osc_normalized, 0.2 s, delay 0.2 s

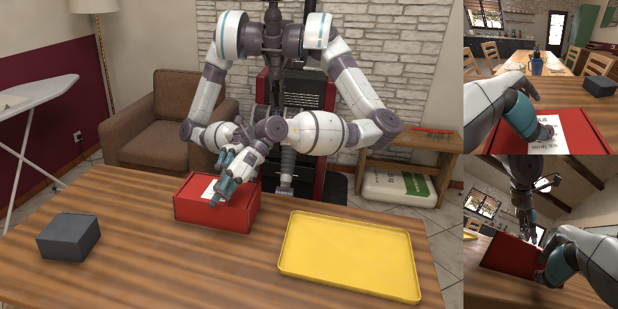R 679 -22 53, 77 1 -64, 63 -19 75, 8, tips 22 38 153, 23 78 155, 9 55 93. L 841 5 111, 21 -56 -80, -97 -19 -13, 45, tips 27 -15 153, 21 -106 155, 9 -55 93. Base. Camera 1627 307 699, -84 -27 -48, -31 95 -1

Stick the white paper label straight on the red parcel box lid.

[0.000, 0.000, 0.000, 0.000, 0.000, 0.000, 0.86, 0.000, 0.000, 0.000, 0.000, 0.000, 0.000, 0.000, 0.000, 0.000, -0.105, 0.001, -0.001, 0.000, 0.000, 0.000, 0.06, -0.014, 0.010, 0.002, 0.000, 0.000, 0.000, 0.000, 0.000, 0.000, 0.000, 0.000, 0.000]
